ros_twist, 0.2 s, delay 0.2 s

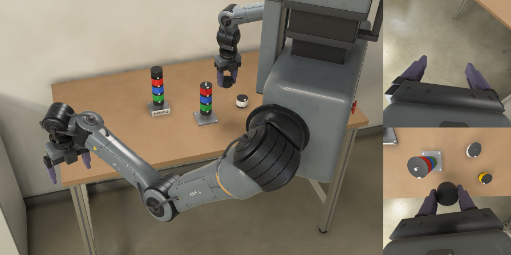R 390 -609 1037, 0 -1 -100, -69 -73 0, 49. L 619 139 1163, 6 -5 -100, -56 -83 0, 94. Base. Camera -82 923 2198, 28 -70 -66, -93 -37 -1

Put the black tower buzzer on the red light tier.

right_twist: {linear: {x: 0.158, y: 0.012, z: -0.009}, angular: {x: 0.02, y: 0.00, z: 0.39}}
right_gripper: {position: 0.039}
left_twist: {linear: {x: 0.000, y: -0.002, z: -0.001}, angular: {x: 0.00, y: 0.00, z: 0.00}}
left_gripper: {position: 0.094}
cmd_vel: {linear: {x: 0.000, y: 0.000}, angular: {z: 0.00}}
